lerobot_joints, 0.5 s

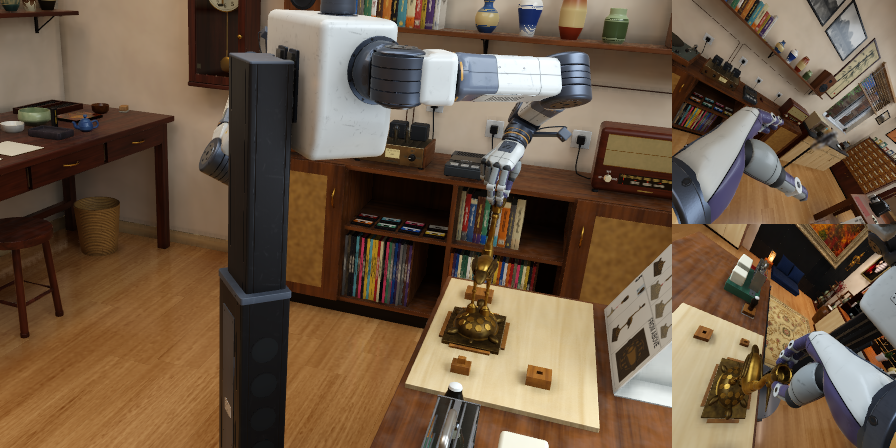R joints 91 12 -114 77 123 -105 -147, 446 -98 327, -14 -6 -99, -87 -47 15, 24, tips 15 28 124, 23 66 125, 6 67 125, -10 42 56, -22 42 51. L joints -29 12 86 130 102 -67 43, 264 492 532, 79 -59 -14, -60 -80 -4, 96, tips 15 12 123, 21 -106 124, 4 -106 125, -13 -107 122, -28 -104 102. Torso joints 887. Base. Camera -566 -1277 782, 42 84 -34, 90 -43 6
{"right_j1.pos": 91.2, "right_j2.pos": 12.1, "right_j3.pos": -114.1, "right_j4.pos": 77.0, "right_j5.pos": 122.5, "right_j6.pos": -105.4, "right_j7.pos": -147.2, "right_grip.pos": 25, "right_thumb_x.pos": 14.9, "right_thumb_y.pos": 27.9, "right_thumb_z.pos": 123.7, "right_index_x.pos": 23.4, "right_index_y.pos": 66.0, "right_index_z.pos": 125.1, "right_middle_x.pos": 6.2, "right_middle_y.pos": 67.0, "right_middle_z.pos": 124.9, "right_ring_x.pos": -10.2, "right_ring_y.pos": 42.1, "right_ring_z.pos": 56.2, "right_little_x.pos": -21.9, "right_little_y.pos": 42.0, "right_little_z.pos": 50.9, "left_j1.pos": -29.4, "left_j2.pos": 12.1, "left_j3.pos": 85.6, "left_j4.pos": 130.4, "left_j5.pos": 102.4, "left_j6.pos": -67.4, "left_j7.pos": 42.6, "left_grip.pos": 100, "left_thumb_x.pos": 15.0, "left_thumb_y.pos": 12.0, "left_thumb_z.pos": 123.1, "left_index_x.pos": 21.1, "left_index_y.pos": -105.6, "left_index_z.pos": 124.2, "left_middle_x.pos": 4.0, "left_middle_y.pos": -106.2, "left_middle_z.pos": 125.3, "left_ring_x.pos": -12.6, "left_ring_y.pos": -106.9, "left_ring_z.pos": 121.5, "left_little_x.pos": -28.1, "left_little_y.pos": -104.4, "left_little_z.pos": 102.2, "t1.pos": 886.6, "forward.pos": 0.0, "left.pos": 0.0, "turn_left.pos": 0.0}

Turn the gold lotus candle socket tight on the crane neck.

{"right_j1.pos": 93.0, "right_j2.pos": 16.7, "right_j3.pos": -113.4, "right_j4.pos": 86.1, "right_j5.pos": 120.2, "right_j6.pos": -100.5, "right_j7.pos": -143.2, "right_grip.pos": 9, "right_thumb_x.pos": 16.9, "right_thumb_y.pos": 49.9, "right_thumb_z.pos": 116.7, "right_index_x.pos": 22.5, "right_index_y.pos": 55.4, "right_index_z.pos": 122.1, "right_middle_x.pos": 5.9, "right_middle_y.pos": 56.5, "right_middle_z.pos": 120.8, "right_ring_x.pos": -10.2, "right_ring_y.pos": 43.1, "right_ring_z.pos": 55.7, "right_little_x.pos": -21.3, "right_little_y.pos": 41.1, "right_little_z.pos": 51.4, "left_j1.pos": -29.4, "left_j2.pos": 12.2, "left_j3.pos": 85.6, "left_j4.pos": 130.5, "left_j5.pos": 102.4, "left_j6.pos": -67.4, "left_j7.pos": 42.7, "left_grip.pos": 100, "left_thumb_x.pos": 15.0, "left_thumb_y.pos": 12.0, "left_thumb_z.pos": 123.1, "left_index_x.pos": 21.1, "left_index_y.pos": -105.6, "left_index_z.pos": 124.2, "left_middle_x.pos": 4.0, "left_middle_y.pos": -106.2, "left_middle_z.pos": 125.3, "left_ring_x.pos": -12.6, "left_ring_y.pos": -106.9, "left_ring_z.pos": 121.5, "left_little_x.pos": -28.2, "left_little_y.pos": -104.4, "left_little_z.pos": 102.2, "t1.pos": 886.4, "forward.pos": 0.0, "left.pos": 0.0, "turn_left.pos": 0.0}
